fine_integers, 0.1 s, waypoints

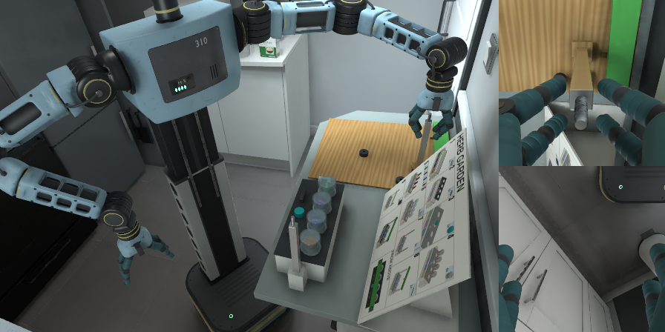R 212 -319 -6, 0 0 -100, 0 100 0, 112, tips 19 -66 131, 19 66 131, -19 66 131, -19 -66 131. L 500 483 178, -1 0 -100, 83 55 -1, 26, tips 19 21 131, 19 -21 131, -19 -21 131, -19 21 131. Base. Camera 906 -323 761, -68 38 -62, 57 81 -14
21196,-31914,-582,13,-31396,-14,11170,1858,-6586,13115,1857,6575,13119,-1857,6574,13120,-1857,-6571,13121,50039,48278,17789,-14796,-27631,52,2578,1856,2092,13118,1857,-2105,13119,-1857,-2101,13109,-1857,2109,13089,0,0,0

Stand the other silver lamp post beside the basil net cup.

21122,-31991,-629,21,-31409,-24,11170,1858,-6583,13116,1857,6567,13123,-1857,6567,13123,-1857,-6567,13123,49978,48252,16814,-14807,-27656,22,1699,1856,1558,13119,1857,-1611,13118,-1857,-1607,13109,-1857,1647,13088,-17,23,2
